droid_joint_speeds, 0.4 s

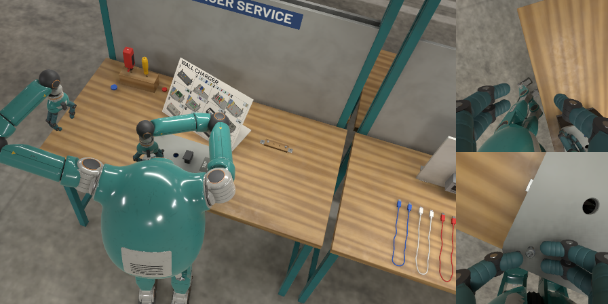R joints 91 19 -71 112 -96 94 6, 273 72 96, 0 0 -100, 26 -97 0, 19, tips 0 -19 129, 12 17 131, -12 17 131. L joints 76 114 -40 119 -58 103 1, 288 398 318, 0 0 -100, 84 -54 0, 55, tips 0 37 146, 12 -36 147, -12 -35 146. Torso joints 481. Base. Camera -805 -202 1737, 58 -3 -81, 5 -100 8

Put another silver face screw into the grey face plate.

[0.07, 0.04, 0.10, 0.03, 0.12, 0.06, 0.03, 0.85, 0.000, 0.000, 0.000, 0.000, 0.000, 0.000, 0.000, 0.000, 0.000, 0.00, 0.00, 0.00, 0.00, 0.00, 0.00, 0.00, 0.56, 0.000, 0.000, 0.000, 0.000, 0.000, 0.000, 0.000, 0.000, 0.000, 0.000, 0.000, 0.000, 0.000]
